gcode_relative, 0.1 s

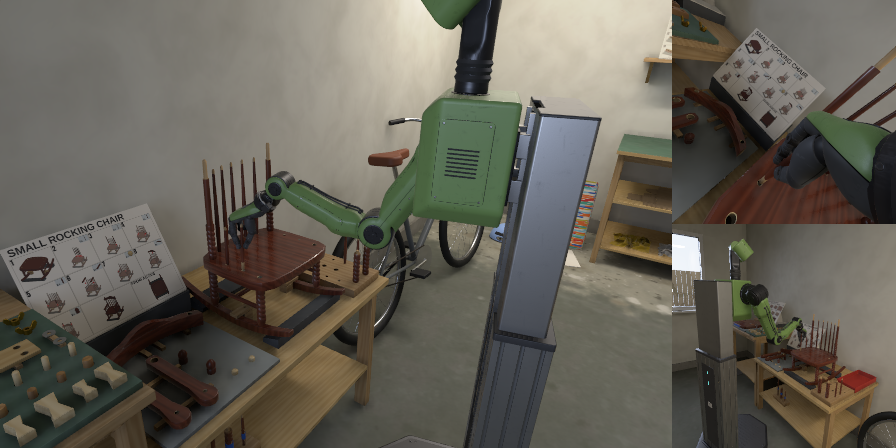R 633 -143 257, 7 0 -100, 100 3 7, 3, tips 15 35 124, 24 52 126, 6 55 125, -10 43 57. Base. Camera 17 917 838, 27 -88 -39, -95 -31 3

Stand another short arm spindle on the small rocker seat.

G91 G1 X-0.4 Y0.0 Z-2.3 A0.0 B0.0 C0.0 S0.2
